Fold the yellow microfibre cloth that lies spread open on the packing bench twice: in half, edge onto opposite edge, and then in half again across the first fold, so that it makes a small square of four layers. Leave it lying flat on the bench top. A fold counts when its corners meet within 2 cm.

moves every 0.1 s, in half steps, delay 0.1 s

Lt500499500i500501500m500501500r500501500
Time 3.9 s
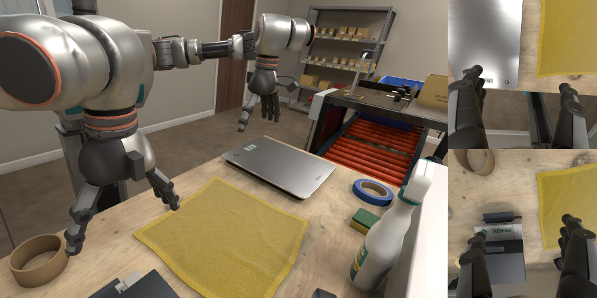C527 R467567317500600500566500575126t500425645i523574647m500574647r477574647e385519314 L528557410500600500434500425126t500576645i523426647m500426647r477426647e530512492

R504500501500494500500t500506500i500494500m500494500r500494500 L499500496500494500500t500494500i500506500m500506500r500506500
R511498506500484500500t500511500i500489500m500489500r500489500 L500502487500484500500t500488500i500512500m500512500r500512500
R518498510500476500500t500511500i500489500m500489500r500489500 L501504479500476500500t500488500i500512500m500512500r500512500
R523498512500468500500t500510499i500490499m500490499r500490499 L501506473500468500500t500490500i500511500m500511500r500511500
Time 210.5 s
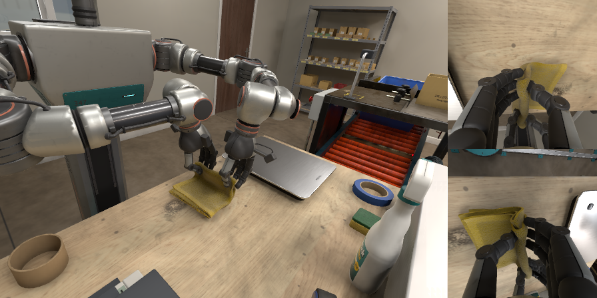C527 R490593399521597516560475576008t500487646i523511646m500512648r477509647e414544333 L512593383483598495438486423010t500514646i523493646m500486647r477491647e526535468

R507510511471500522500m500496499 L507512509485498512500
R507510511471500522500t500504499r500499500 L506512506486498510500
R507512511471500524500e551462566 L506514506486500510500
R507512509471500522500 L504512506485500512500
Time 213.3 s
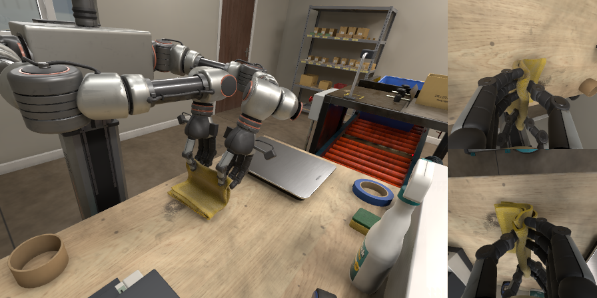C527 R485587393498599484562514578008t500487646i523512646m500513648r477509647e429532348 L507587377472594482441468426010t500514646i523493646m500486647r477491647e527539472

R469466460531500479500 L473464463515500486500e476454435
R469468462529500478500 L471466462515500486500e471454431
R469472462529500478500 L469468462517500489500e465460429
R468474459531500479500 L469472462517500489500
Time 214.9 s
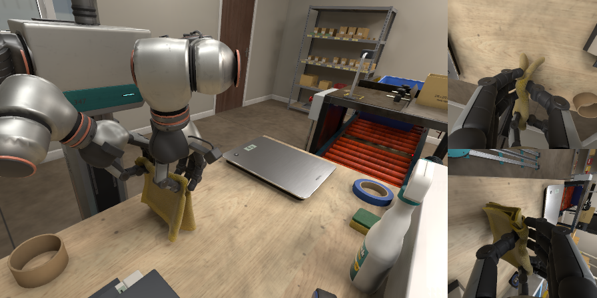C527 R460570361551568553542427554008t500488646i523512646m500514648r477511647e354555312 L482570346505597523440521423010t500513646i523493647m500486648r477491647e481517417

hold
hold
hold
Lt500497499
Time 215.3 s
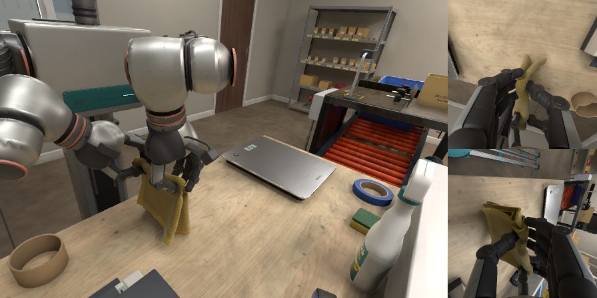C527 R460570360551568552542427554008t500488646i523512646m500514648r477511647e353555312 L482570345505597523440521423010t500513645i523493647m500486648r477491647e478517415

hold
hold
Re507518505
Re513536511
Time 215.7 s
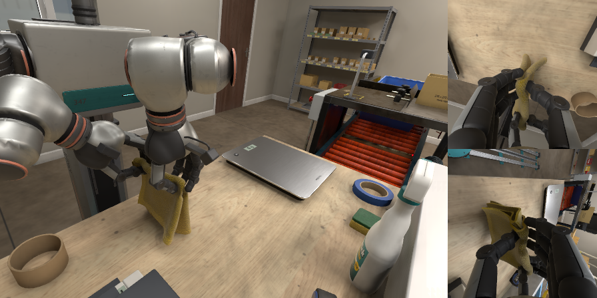C527 R460570360551568552542427554008t500488646i523512646m500514648r477511647e353555312 L482570345505597522440521423010t500513645i523493647m500486648r477491647e478517415

Re516546516
Re517546519
R504506506e517540519 L504504506
R512516515e519524513 L513510517
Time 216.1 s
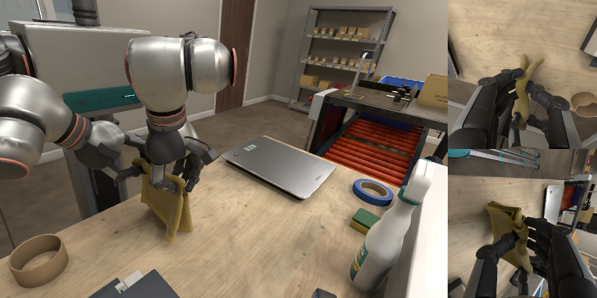C527 R460570360551568553542427554008t500488646i523512646m500514648r477511647e356564315 L482570345505597522440521423010t500513645i523493647m500486648r477491647e478518415

R522524529e522518510 L525516532
R532528543 L537518545
R541526552 L543518553
R546524558 L546520558
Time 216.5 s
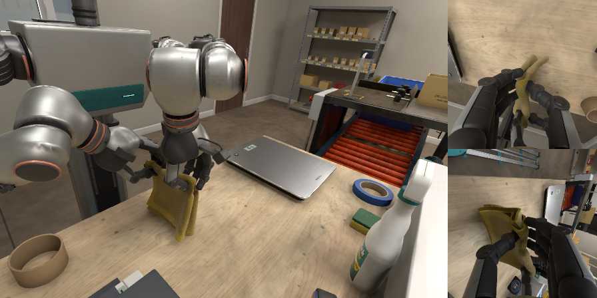C527 R465575367551568553542427554008t500488646i523512646m500514648r477511647e361569318 L488573353506597522440521423010t500513645i523493646m500486648r477491647e490518421

R545522560e559528527 L547522559
R545524560e559528531 L547526559
R547526561 L547530559
R547528561 L546532556
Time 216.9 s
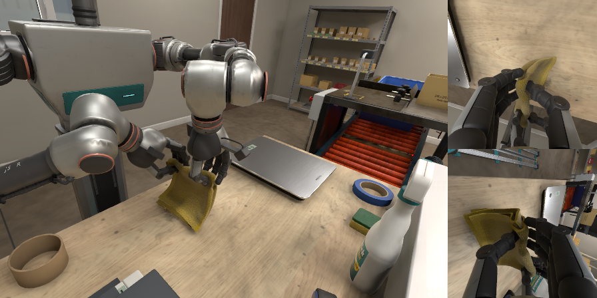C527 R476581380551568553542427554008t500488646i523512646m500514648r477511647e373574323 L498579366505597522440521423010t500513645i523493647m500486648r477491647e505520434

R544530557499500502500 L543534553
R541530554497500503500 L540534550499500502500
R532526543491500507500 L532530541496500505500
R520516528480500514500 L521520526490500509500
